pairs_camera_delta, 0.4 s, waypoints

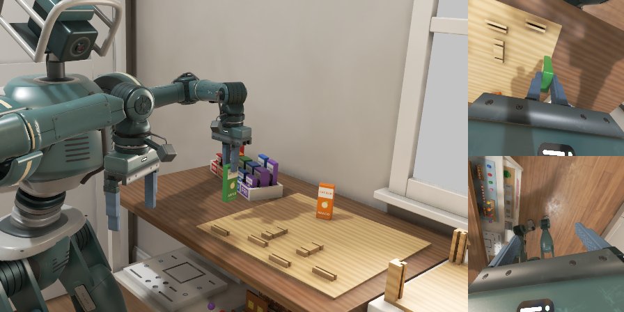R -187 104 1019, -4 96 29, -39 25 -89, 110. L -10 30 1549, -4 96 29, -73 -22 64, 18. Base. Camera 647, 4 -96 -29

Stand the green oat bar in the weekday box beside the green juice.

R: position x=+0 y=+0 z=+0 | L: position x=+31 y=-66 z=+109 rotation rx=+1.2 ry=-23.7 rz=-7.5 grip=-3 | base forward=+0 left=+0 turn_left=+0.0
